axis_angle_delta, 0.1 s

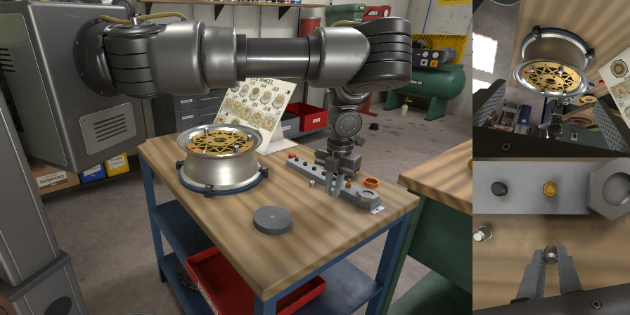R 448 -546 42, 1 0 -100, -28 -96 0, 16. L 535 109 307, -21 -60 -77, 94 -33 0, 110. Base. Camera -295 -621 477, 80 42 -43, 46 -89 -1

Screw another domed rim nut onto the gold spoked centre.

right position: 0.9 3.3 3.1; rotation: -0.02 0.04 1.00 14.2; gripper: 0.0
left position: 0.0 0.1 0.0
base: 0.0 0.0 0.0
